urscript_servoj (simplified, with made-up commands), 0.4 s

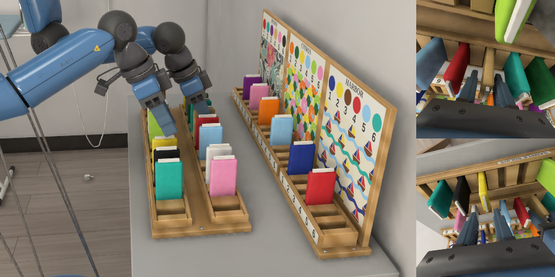R joints -24 -16 131 -10 -91 22, 395 -120 984, 43 0 -90, 1 100 0, 33. L joints -28 3 101 -11 -82 27, 504 39 924, 42 0 -91, 0 100 0, 33. Torso joints 782. Base. Camera 314 -1052 1412, 16 88 -44, 99 -16 3
right: servoj([-0.4134, -0.2803, 2.2791, -0.1737, -1.5924, 0.3805])
right: rq_move(167)
left: servoj([-0.4896, 0.0579, 1.7573, -0.1991, -1.4316, 0.4738])
left: rq_move(167)
set_torso([0.782])
set_base([0.000, 0.000, 0.0000])

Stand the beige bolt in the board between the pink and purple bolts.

left: servoj([-0.4889, 0.0548, 1.7578, -0.1987, -1.4285, 0.4735])
left: rq_move(255)
set_base([0.000, 0.000, 0.0001])
